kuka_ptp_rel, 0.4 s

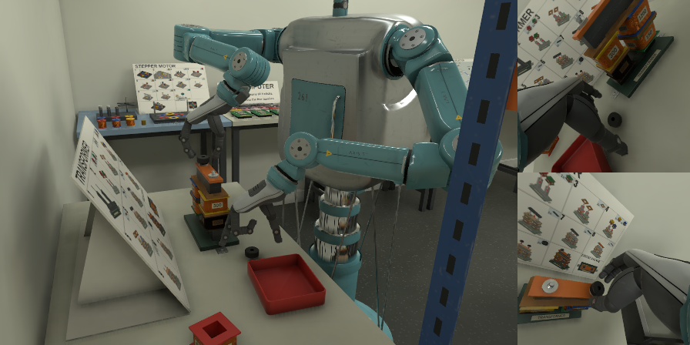R joints 99 6 -98 101 66 -110 138, 456 -30 184, 0 0 -100, 71 -71 0, 42, tips 15 18 124, 21 75 125, 4 76 125. L joints 46 48 -65 117 34 -61 38, 451 154 40, -1 1 -100, -88 48 1, 72, tips 15 12 123, 15 -106 124, 6 -44 75. Torso joints 312. Base. Camera 875 747 451, -56 -75 -34, -80 59 2

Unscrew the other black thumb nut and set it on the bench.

R: PTP_REL {A1 0.61, A2 -0.48, A3 -2.78, A4 -0.30, A5 0.53, A6 2.55, A7 1.23}
R: GRIP(27.3)
R: SET_thumb({thumb_x 0.1, thumb_y 4.0, thumb_z 0.0})
R: SET_index({index_x 0.0, index_y -5.3, index_z 0.0})
R: SET_middle({middle_x 0.0, middle_y -6.6, middle_z 0.0})
